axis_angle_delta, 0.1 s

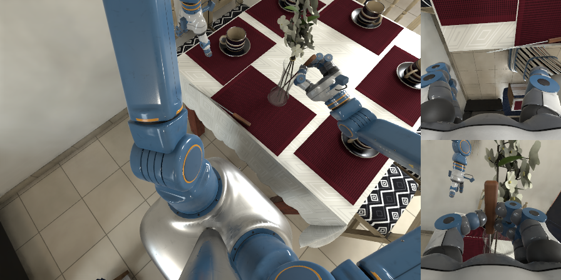R 516 142 302, 11 98 19, 96 -16 25, 10, tips 0 -18 108, 16 15 110, -15 16 111. L 380 509 241, 0 0 -100, 0 -100 0, 115, tips 0 72 116, 15 -71 117, -15 -71 117. Camera 19 41 754, 25 26 -93, 73 -68 0

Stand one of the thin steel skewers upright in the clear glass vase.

right position: 0.1 0.0 -0.4; rotation: -0.56 0.80 -0.23 0.2; gripper: 0.0; thumb: 0.0 0.8 -0.5; index: 0.0 -0.7 -0.4; middle: 0.0 -0.8 -0.5
left position: 0.0 0.0 0.0
